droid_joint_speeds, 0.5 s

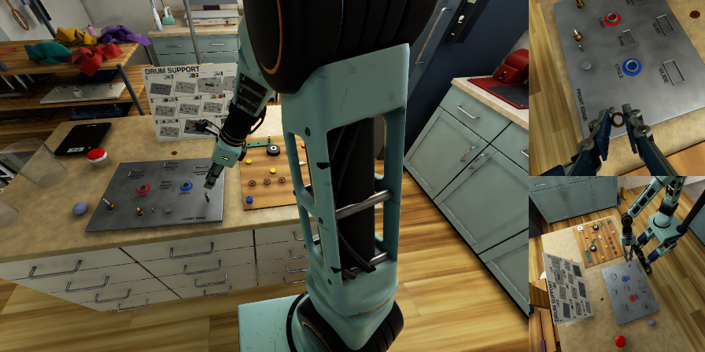R joints -29 18 -18 118 47 45 77, 449 224 114, 7 46 -89, 99 -15 0, 21. Torso joints 336. Base. Camera -2 123 611, 66 -10 -74, -15 -99 0

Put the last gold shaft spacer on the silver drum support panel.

[-0.05, 0.03, 0.06, 0.04, 0.06, -0.11, 0.02, 0.89, 0.000, 0.000, 0.000, 0.000]
